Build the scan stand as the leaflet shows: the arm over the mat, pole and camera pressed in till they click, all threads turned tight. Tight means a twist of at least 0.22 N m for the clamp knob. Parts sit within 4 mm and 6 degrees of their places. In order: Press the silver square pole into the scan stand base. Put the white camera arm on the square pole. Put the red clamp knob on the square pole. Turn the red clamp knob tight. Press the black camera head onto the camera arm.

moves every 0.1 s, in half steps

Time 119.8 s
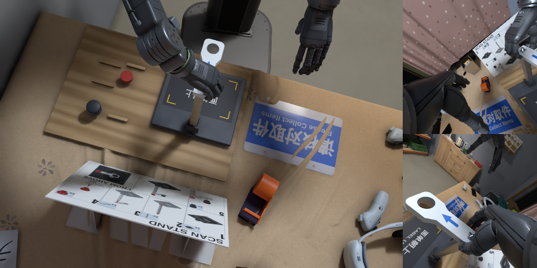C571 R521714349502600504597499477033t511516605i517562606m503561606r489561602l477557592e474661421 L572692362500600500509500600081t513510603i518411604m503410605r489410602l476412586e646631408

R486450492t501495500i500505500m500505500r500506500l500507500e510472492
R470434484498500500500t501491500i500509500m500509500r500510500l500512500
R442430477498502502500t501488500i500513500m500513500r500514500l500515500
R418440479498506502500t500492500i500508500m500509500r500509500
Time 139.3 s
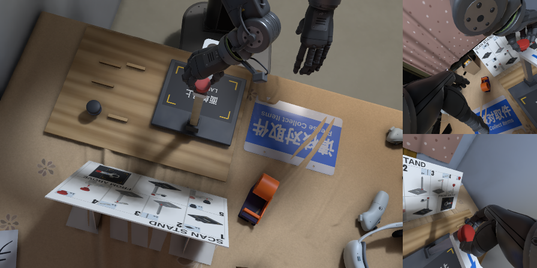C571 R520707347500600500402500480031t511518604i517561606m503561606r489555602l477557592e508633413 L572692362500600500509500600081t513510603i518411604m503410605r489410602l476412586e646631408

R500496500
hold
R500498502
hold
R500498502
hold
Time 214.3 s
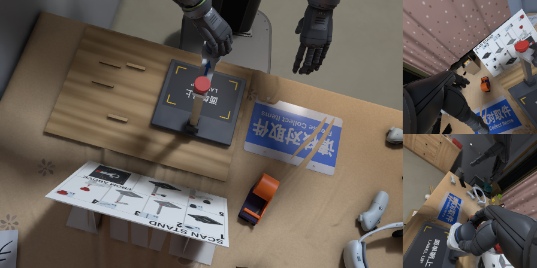C571 R527709375500600500582500442033t513518604i516564605m503563606r489556602l477558591e456650438 L572692362500600500509500600081t513510603i518411604m503410605r489410602l476412586e646631408

R502510502502500500500
R500512502
R500514502e504502494
R500516502e504502494
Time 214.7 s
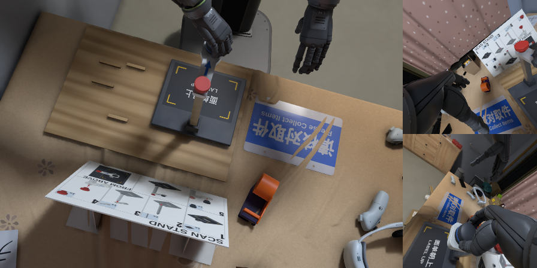C571 R528709375501600500582500442033t513518604i516564605m503563605r489556602l477558591e456650438 L572692362500600500509500600081t513510603i518411604m503410605r489410602l476412586e646631408

R500518502e504504494
R500520502e504504496
R500520502t504535486i501479494m501488496
hold
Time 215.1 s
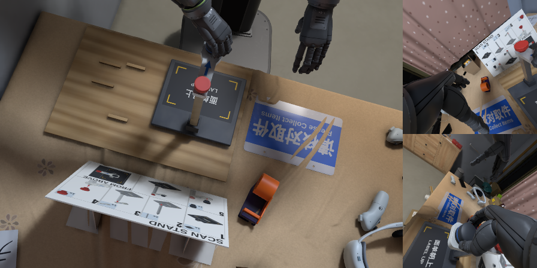C571 R528710375501600500582499442033t513517604i516564605m503562605r489556602l477558591e456650437 L572692362500600500509500600081t513510603i518411604m503410605r489410602l476412586e646632408

R500500500500500500500 L500500498
hold
hold
hold
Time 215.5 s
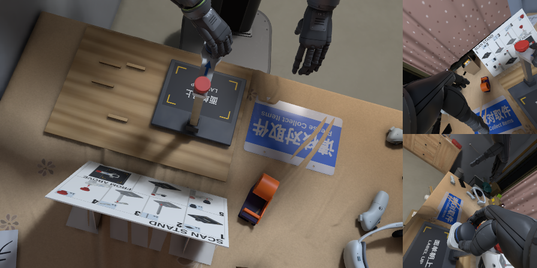C571 R527709374501600500581499442033t514517604i518564605m503562605r489556602l477558591e456650438 L572692362500600500509500600081t513510603i518411604m503410605r489410602l476412586e646632408

hold
hold
R502498502
hold
hold
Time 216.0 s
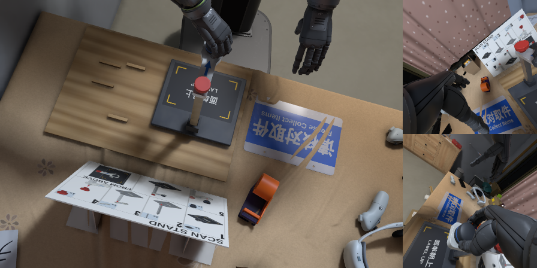C571 R527709374501600500581499442033t513517604i518564605m503563605r489556602l477558591e456650438 L572692362500600500509500600081t513510603i518411604m503410605r489410602l476412586e646632408

hold
Rt501524493i499486497m500492498
Rt500506499i500497500m500498500
Rt500499500i500501500m500501500r500501500l500501500
Rt500499500i500501500m500501500r500502500l500502500
Rt500499500i500502500m500502500r500503500l500503500
